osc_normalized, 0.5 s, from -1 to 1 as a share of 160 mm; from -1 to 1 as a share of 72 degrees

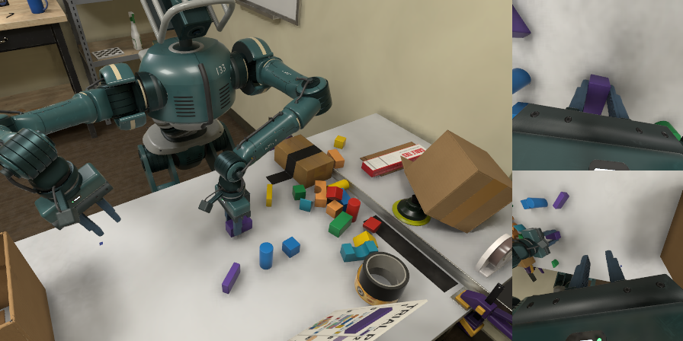R 448 -362 238, -5 31 -95, 16 -94 -31, 29. L 410 -67 24, 0 0 -100, -100 0 0, 33. Base. Camera 999 -353 744, -67 41 -63, 52 85 0

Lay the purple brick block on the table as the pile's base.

[0.000, 0.000, 0.000, 0.000, 0.000, 0.000, 0.47, 0.000, -0.001, 0.006, 0.000, 0.000, 0.000, 0.09, 0.000, 0.000, 0.000]
